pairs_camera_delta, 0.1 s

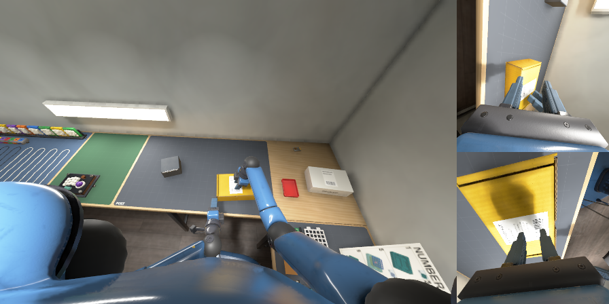R 52 191 890, -26 60 75, 4 79 -62, 30. L -69 266 771, -3 -36 93, -2 -93 -36, 40. Base. Camera 925, 0 -62 -78

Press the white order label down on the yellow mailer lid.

R: position x=+24 y=-18 z=-26 rotation rx=+0.0 ry=+0.0 rz=+0.0 grip=+10 | L: position x=+0 y=+1 z=+0 | base forward=+0 left=+0 turn_left=+0.0
